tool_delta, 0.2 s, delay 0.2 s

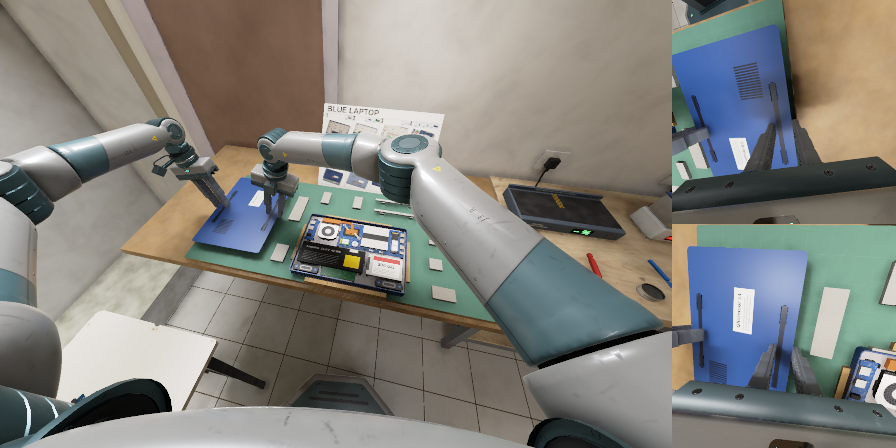R -207 552 529, -22 97 5, 95 23 -21, 30. L -402 552 570, 22 97 -5, -95 23 20, 31. Base. Camera 599, 0 76 65, 100 0 0

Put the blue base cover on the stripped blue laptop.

R467538462502505525499 L489435487502506526499 B500500500
